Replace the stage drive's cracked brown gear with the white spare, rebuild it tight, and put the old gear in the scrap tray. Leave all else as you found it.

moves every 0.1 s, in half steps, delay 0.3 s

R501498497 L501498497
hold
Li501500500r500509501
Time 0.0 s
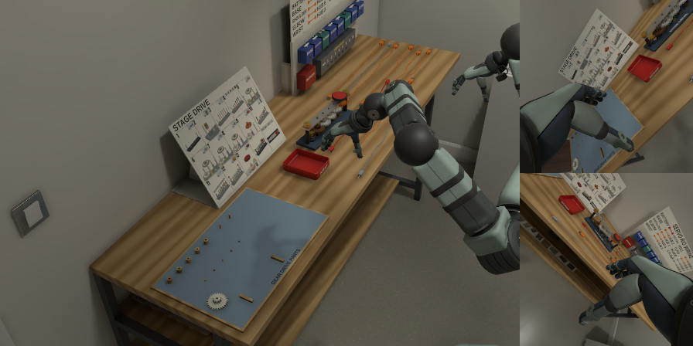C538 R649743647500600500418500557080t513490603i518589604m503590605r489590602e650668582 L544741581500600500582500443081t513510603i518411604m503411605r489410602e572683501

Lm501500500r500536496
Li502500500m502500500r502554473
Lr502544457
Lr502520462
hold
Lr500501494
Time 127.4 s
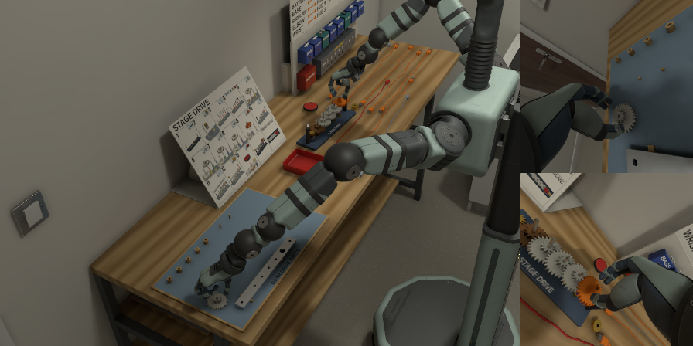C538 R555775712501600500417501555025t513520604i520557606m505558605r492534556e628679695 L453789500500600500600500504040t512487604i520435605m505434605r491466555e536705519

Rt500503500i500494500m500495500
Rt500503500i500494499m500495500
Rt500504500i500493499m500495500
Rt500499500i500499499m500495500
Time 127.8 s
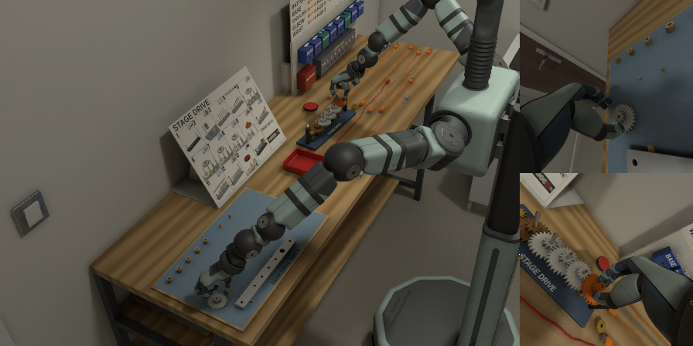C538 R555778712501600500417501555014t513525604i520550606m505552605r492534556e626680696 L453789500500600500600500504040t512487604i520435605m505434605r491466555e536705519

Rm500495500
Rt501507498i499496499m500498499r500500499
Rt501515496i498493498m499497497r500500497
Rt501512497i499494499m499498498
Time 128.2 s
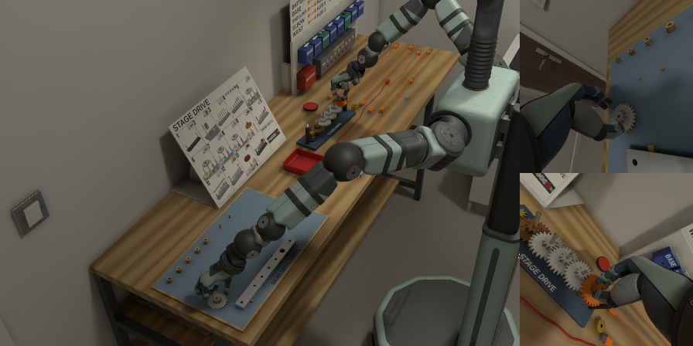C538 R555778712501600500417501555009t513525605i521546606m506547606r492534556e626680696 L453789500500600500600500504040t512487604i520435605m505434605r491466555e536705519

Rt500512497i498494498m499496498
R503496501i498493497m500495498r500500498
R503480501r500500498
R506464499m500495497r500500498
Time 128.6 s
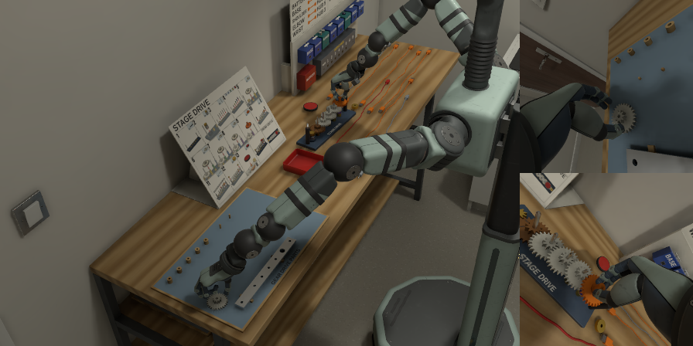C538 R555778712501600500417501555006t513528604i520546606m505546605r492534553e626680696 L453789500500600500600500504040t512487604i520435605m505434605r491466555e536705519

R521456488r500500498
R540458477e541472498
R564474463r500500498e551474500
R581494452
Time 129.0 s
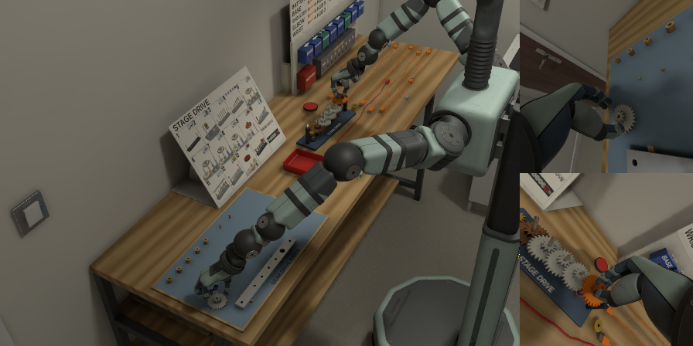C538 R555774712501600500417501555005t513528604i520546605m505546605r492534551e628678695 L453789500500600500600500504040t512487604i520435605m505434605r491466555e536705519

R585516451
R572536457r500501498
R547562473
R523582487
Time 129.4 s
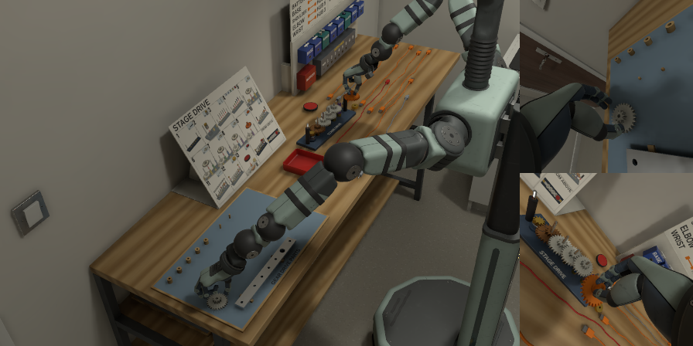C538 R567769704500600500417500555005t513528604i520546605m505546605r492534549e639672694 L453789500500600500600500504040t512487604i520435605m505434605r491466555e536705519

R508588498
R503576501r500501500
R504556500
R504538498
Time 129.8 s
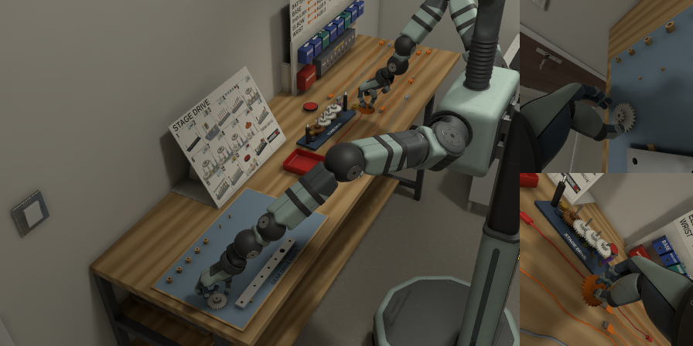C538 R578781698501600500417501555005t513528604i520546605m505546605r492535547e637676698 L453789500500600500600500504040t512487604i520435605m505434605r491466555e536705519

R502518499
hold
R503500501
hold
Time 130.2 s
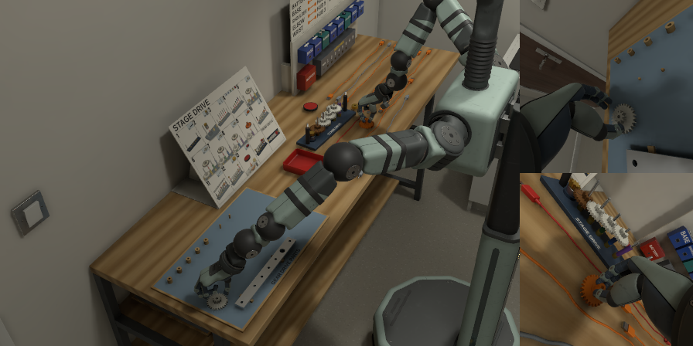C538 R578795698501600500417501555005t513528604i520545605m505546605r492536547e630686701 L453789500500600500600500504040t512487604i520435605m505434605r491466555e536705519

Rt500508497i499495498m500497498
Rt500503499i500498499m500499499
Rt500499500i500501500m500501500
hold
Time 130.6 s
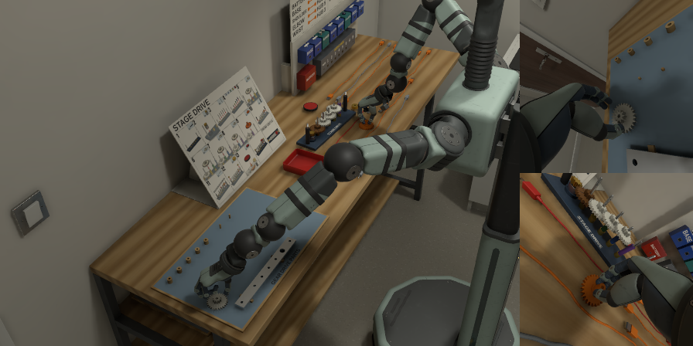C538 R578796698501600500417501555005t513528604i520545605m505546605r492536547e630686702 L453789500500600500600500504040t512487604i520435605m505434605r491466555e536705519

Rt500499500i499501500m500501500
Rt500499500m500501500
R503494501t500497500i500503500m500503500
R503476501t500494500i500509500m500509500r500499502
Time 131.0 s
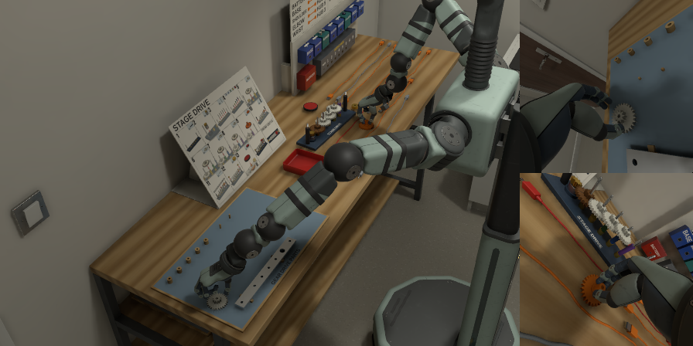C538 R578796698501600500417501555008t512526604i520547606m505548605r492536547e630686702 L453789500500600500600500504040t512487604i520435605m505434605r491466555e536705519

R504454500t500491500i500513500m500511500r500499504
R504432498t500490500i500513500m500512500r500498505e537454485
R500420500t500493500r500499505
R487418506t500497500r500500504
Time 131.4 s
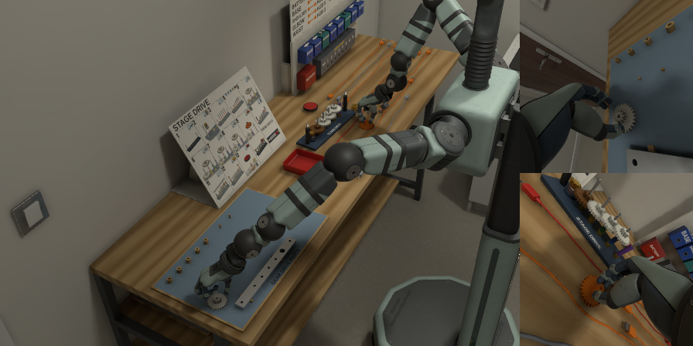C538 R578794698501600500417501555015t512523604i520551606m505551605r492535548e631685701 L453789500500600500600500504040t512487604i520435605m505434605r491466555e536705519

R469428510r500500503
R440454518500500500500
R414480523t501501500
R401496525
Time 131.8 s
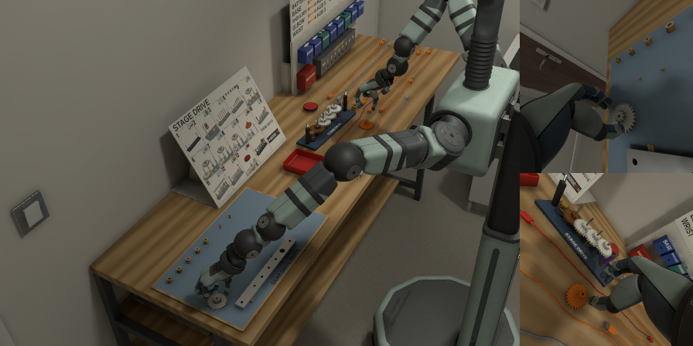C538 R577778698500600500417500555036t512514604i520563606m505563605r492534554e639674697 L453789500500600500600500504040t512487604i520435605m505434605r491466555e536705519

R406504525
R435520518
R467534509
R488526503
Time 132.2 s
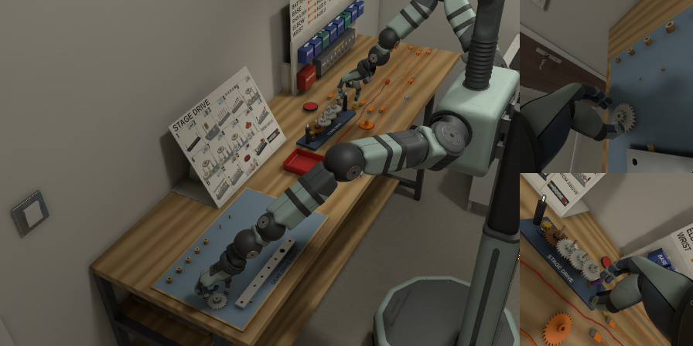C538 R560772702501600500417501555036t513515604i520563606m505563605r492534555e630674692 L453789500500600500600500504040t512487604i520435605m505434605r491466555e536705519

hold
hold
hold
hold
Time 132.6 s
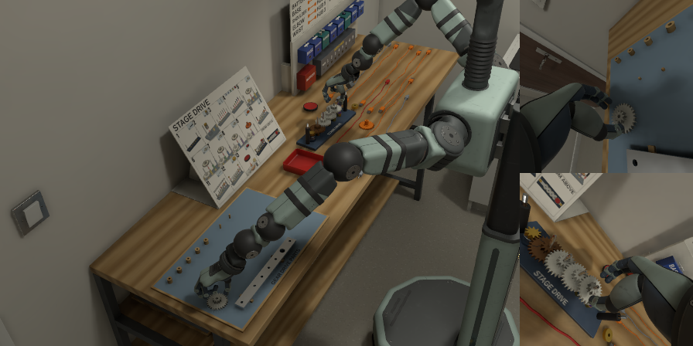C538 R549777705501600500417501555036t513515604i520563606m505563605r492534555e621679692 L453789500500600500600500504040t512487604i520435605m505434605r491466555e536705519

hold
R501510502501506502500t500503500i500496500m500497501
R501518502501510502500t500505500i500494500m500496501
R502522499m500495500
R503520501500504500500t500504500i500494500m500494500
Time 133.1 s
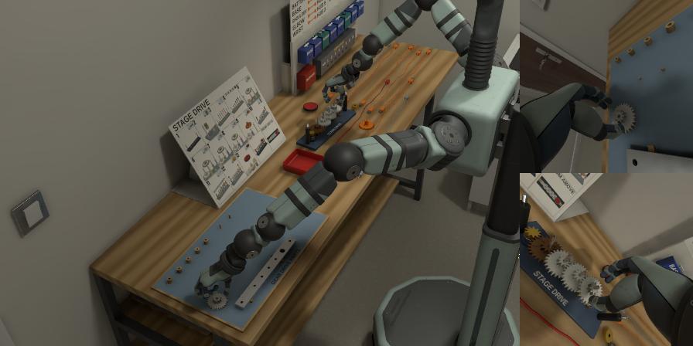C538 R549777705501600500417500555036t513515604i520563606m505563605r492534555e621680692 L453789500500600500600500504040t512487604i520435605m505434605r491466555e536705519

R503512501t500504500i500494500m500494500
Rt500504500i500494500m500495500
Rt500505500i500494500m500494500
R504502500498498501500t500505500i500498500m500494500
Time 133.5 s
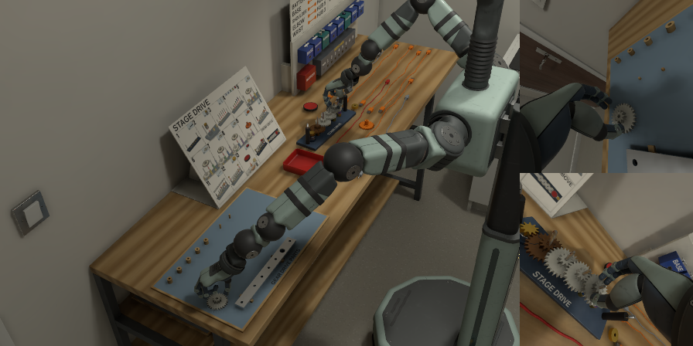C538 R549781705500600500419500559025t513520605i520557606m505558605r492534555e618682691 L453789500500600500600500504040t512487604i520435605m505434605r491466555e536705519

Rt499500500m500494500
Rt500508498i499494498m500497498
Rt501516495i499490497m500495497r500500498
Rt502523492i498488496m500493496
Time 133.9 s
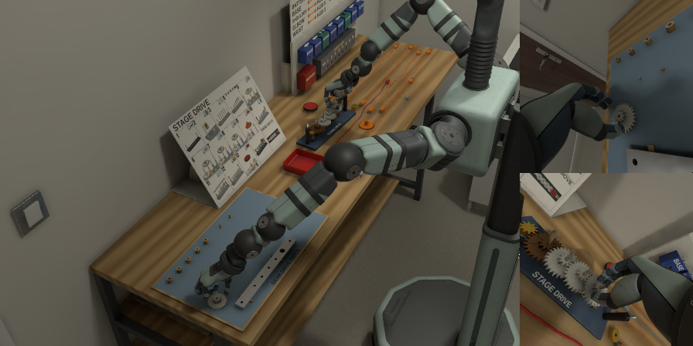C538 R549781705500600500419500559017t513522605i520553606m505552606r492534555e618682692 L453789500500600500600500504040t512487604i520435605m505434605r491466555e536705519

Rt502521493i498489496r500500497
R503498501t502520493i498489496m500491496
R503482501r500500498
R503464501r500500498
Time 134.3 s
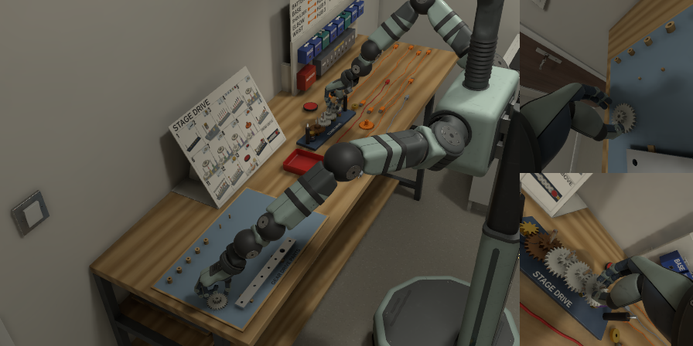C538 R549782705500600500419500559013t513524604i520550605m505550605r492534554e618682692 L453789500500600500600500504040t512487604i520435605m505434605r491466555e536705519

R505454497
R510452489r500500498
R524464462
R540478435500498500500r500500498e513472481
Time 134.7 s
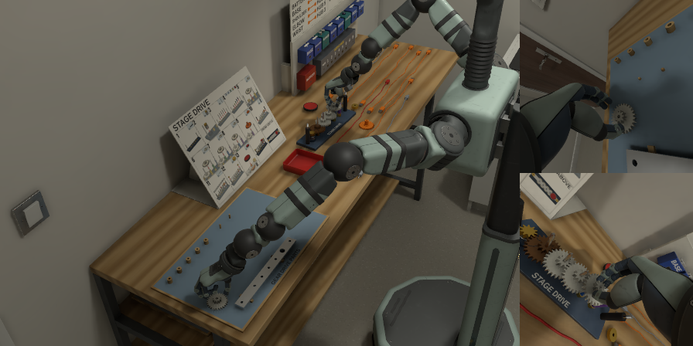C538 R549778705500600500419500559012t513525604i521550605m505550605r492534551e620680691 L453789500500600500600500504040t512487604i520435605m505434605r491466555e536705519

R547490418e507474477
R548500415500498500500
R543522424500496500500r500501499
R537544438
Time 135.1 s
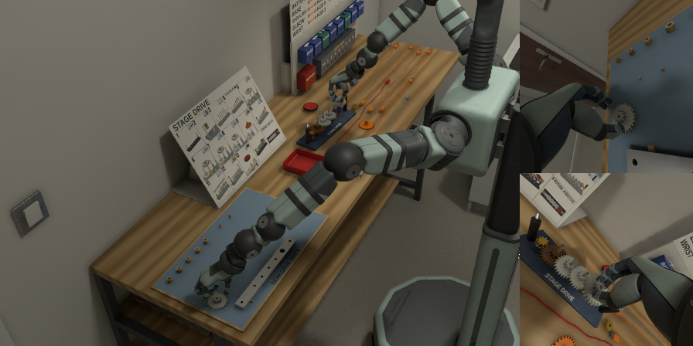C538 R553771697500600500419500558012t513525604i521550605m505550605r492534549e624673688 L453789500500600500600500504040t512487604i520435605m505434605r491466555e536705519

R524568462499498498500
R512582483499498498500
R505580496500498500500t503519494i497489496r499501499
R504570500500498500500
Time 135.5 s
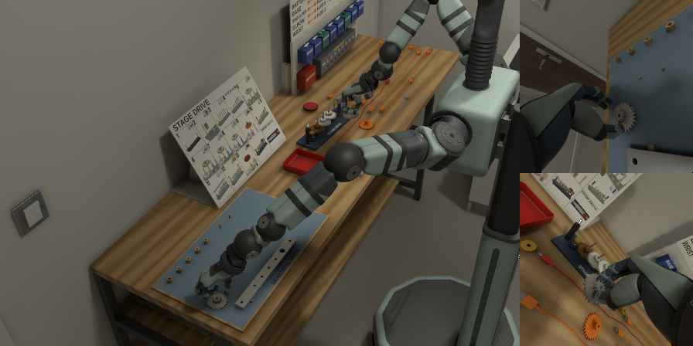C538 R562775681499600500418499557012t513525604i521550605m505550605r492535548e620671682 L453789499500600500600500504040t512487604i520435605m505434605r491466555e536705519

R504552500500498500500
R504536498
R503518501
hold
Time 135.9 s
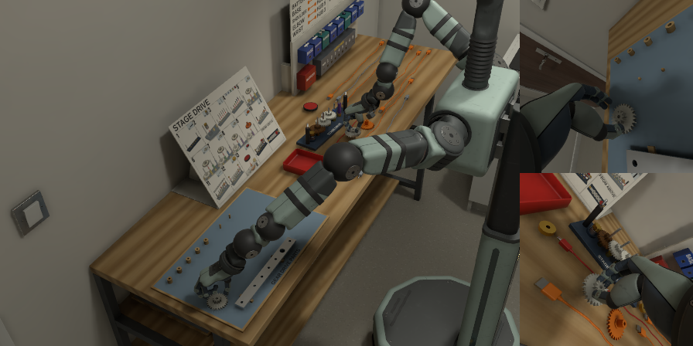C538 R563792679500600500417500556012t513525604i520550605m505550605r491536547e609682683 L453789500500600500600500504040t512487604i520435605m505434605r491466555e536705519

hold
hold
hold
Rt501510497i499494498m500496498
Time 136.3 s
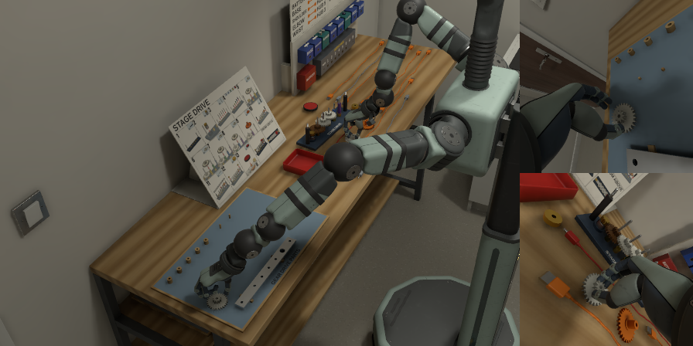C538 R563797678500600500417500555012t514525604i520550605m505550605r491536547e607686684 L453789500500600500600500504040t512487604i520435605m505434605r491466555e536705519

Rt501500500i500499500m500499500
Rt500499500i500501500m500501500
hold
Rt500500499i499501500m500501500
R503496501i499501500m500501500
R503476501t500496500i499506500m500505500
R503450501501502502500t499492500i499511499m500511499r500499504
R504428498501506502500t499489500i499513499m500514499r501498505
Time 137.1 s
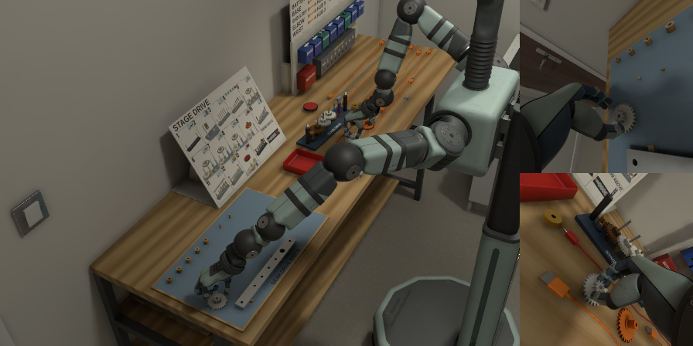C538 R563797678500600500417500555017t514522604i520552606m505552605r491536547e607686684 L453789500500600500600500504040t512487604i520435605m505434605r491466555e536705519

R503416501500508500500t499495500i500507500m500508500r501499506e544442486
R494414510500510500500m500502500r500499505e548448488
R482424522500512500500t500502500i501499500
R457450545500512500500r500500502
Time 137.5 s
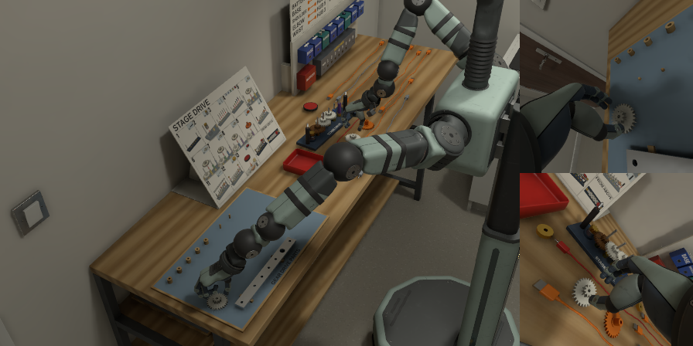C538 R563785678500600500418500557037t513514604i519564605m505564605r492534551e611679682 L453789500500600500600500504040t512487604i520435605m505434605r491466555e536705519

R435478564500512500500i500499500
R427496575500512500500
R432508570500512500500
R454528548500508500500
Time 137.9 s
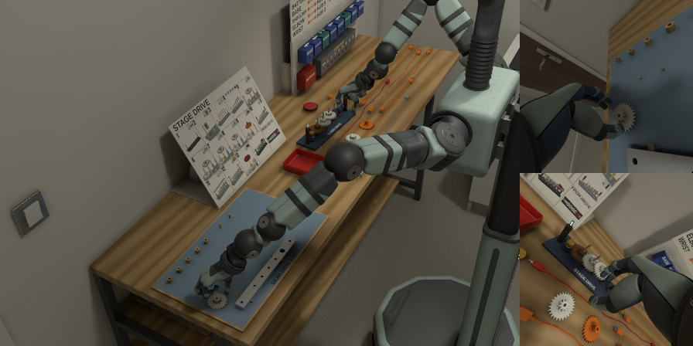C538 R556772685500600500423500564036t513515604i520564605m505564605r492534555e619670680 L453789500500600500600500504040t512487604i520435605m505434605r491466555e536705519

R483546521501506502500
R498534505
hold
R504500500
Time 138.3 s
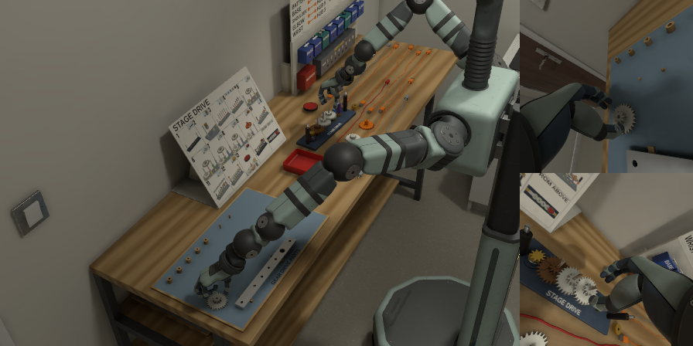C538 R544776698501600500428501570036t513515604i520564605m505564605r492534555e613678682 L453789500500600500600500504040t512487604i520435605m505434605r491466555e536705519

hold
hold
hold
R502508499500490500500t500503500i500497500m500497500
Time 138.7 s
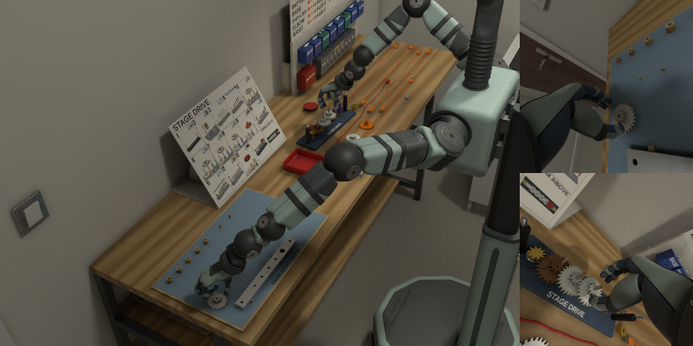C538 R544779698500600500429499571036t513515604i520564605m505564605r492534555e610681683 L453789500500600500600500504040t512487604i520435605m505434605r491466555e536705519

R502516499500484500500t500505500i500495500m500496500
R504522500500488500500i500495500m500496500
R504522500500494500500t500504500i500495500m501496500
Rt500504500i500495500m501496500
Ri500495500m500496500
